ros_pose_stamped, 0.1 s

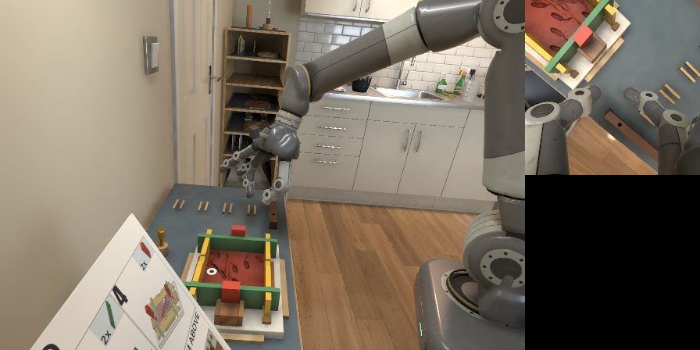R 550 -70 129, 21 30 -93, 85 -53 2, 31, tips 0 -28 175, 30 124 157, 0 26 178, -30 125 157. Base. Camera 327 604 488, 28 -87 -40, -94 -34 8
pose: {position: {x: 0.5496, y: -0.0698, z: 0.1285}, orientation: {x: -0.857, y: -0.480, z: -0.168, w: 0.083}}
gripper: {position: 0.0305}
thumb: {thumb_x: 0.0000, thumb_y: -0.0281, thumb_z: 0.1754}
index: {index_x: 0.0303, index_y: 0.1243, index_z: 0.1572}
middle: {middle_x: 0.0000, middle_y: 0.0257, middle_z: 0.1780}
ring: {ring_x: -0.0303, ring_y: 0.1248, ring_z: 0.1569}
base: {forward: 0.0000, left: 0.0000, turn_left: 0.000}

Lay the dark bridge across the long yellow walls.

pose: {position: {x: 0.5492, y: -0.0911, z: 0.1231}, orientation: {x: -0.818, y: -0.545, z: -0.160, w: 0.091}}
gripper: {position: 0.0307}
thumb: {thumb_x: 0.0000, thumb_y: -0.0287, thumb_z: 0.1754}
index: {index_x: 0.0303, index_y: 0.1243, index_z: 0.1573}
middle: {middle_x: 0.0000, middle_y: 0.0256, middle_z: 0.1780}
ring: {ring_x: -0.0303, ring_y: 0.1243, ring_z: 0.1574}
base: {forward: -0.0001, left: 0.0000, turn_left: 0.000}
